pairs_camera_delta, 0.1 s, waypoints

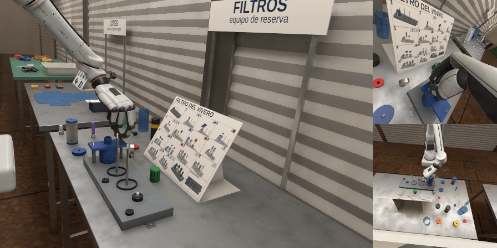R -256 36 1064, -8 95 30, 89 20 -42, 15, tips 22 48 176, 34 85 178, 8 83 177, -14 61 79, -31 60 72. Base. Camera 507, 9 -95 -29

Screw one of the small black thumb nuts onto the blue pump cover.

position x=+0 y=+6 z=+3 rotation rx=-0.1 ry=+0.1 rz=+0.8 grip=-14 thumb thumb_x=+2 thumb_y=+10 thumb_z=-3 index index_x=-1 index_y=-7 index_z=-2 middle middle_x=+1 middle_y=-3 middle_z=-1 ring ring_x=+0 ring_y=+0 ring_z=+0 little little_x=+1 little_y=-1 little_z=+1 | base forward=+0 left=+0 turn_left=+0.0
